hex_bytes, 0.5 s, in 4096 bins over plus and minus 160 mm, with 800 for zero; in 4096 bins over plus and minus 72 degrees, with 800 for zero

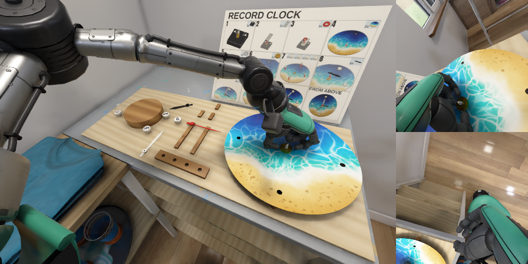R 408 252 -8, -61 40 68, 28 92 -29, 14, tips 15 32 125, 21 62 126, 4 62 126, -12 61 122, -28 64 109. L 189 336 250, 0 100 0, -99 0 10, 21, tips 17 -22 107, 17 -71 108, 6 -44 74, -10 -40 66, -21 -39 60. Base. Head 23 32. Camera 369, -7 71 70, 100 10 0

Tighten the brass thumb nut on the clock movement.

800800800800800800D9380080080080080080080080080080080080080080080080E80F8067F380440CC9A800800800800800800800800800800800800800800800800800800800800
